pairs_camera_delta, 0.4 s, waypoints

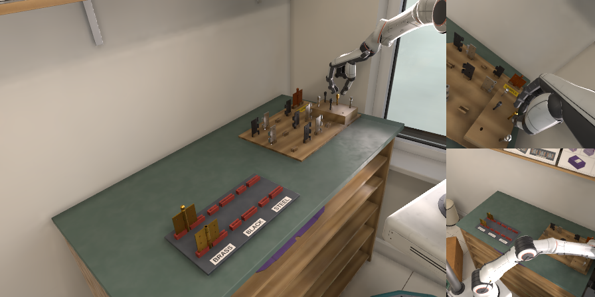R 506 -256 1395, 6 82 57, -70 -37 61, 16, tips 22 48 177, 34 86 178, 8 86 178, -14 57 94, -31 56 84. Base. Camera 671, -11 -85 -51

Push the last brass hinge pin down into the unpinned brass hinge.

position x=+2 y=+16 z=+11 rotation rx=+0.2 ry=+0.3 rz=+0.2 grip=-12 thumb thumb_x=+0 thumb_y=+6 thumb_z=+0 index index_x=+0 index_y=-5 index_z=+0 middle middle_x=+1 middle_y=-6 middle_z=+0 ring ring_x=+0 ring_y=+0 ring_z=+0 little little_x=+1 little_y=+0 little_z=+0 | base forward=+0 left=+0 turn_left=+0.0
